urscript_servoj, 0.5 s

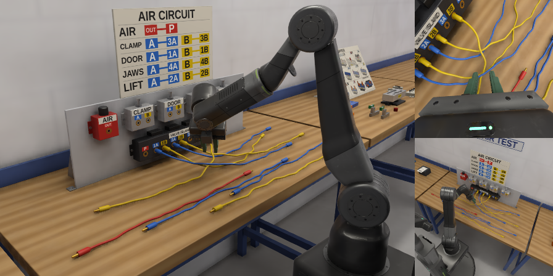R joints -28 27 95 -36 54 97, 559 84 89, 34 -36 -87, -74 -67 -1, 26. Torso joints 353. Base. Camera -362 846 555, 73 -59 -34, -64 -77 -1
servoj([-0.4880, 0.4790, 1.6665, -0.6342, 0.9504, 1.6855])
rq_move(195)
set_torso([0.353])
set_base([0.000, 0.000, 0.0000])

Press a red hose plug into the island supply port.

servoj([-0.4609, 0.4458, 1.7693, -0.5683, 1.1285, 2.1044])
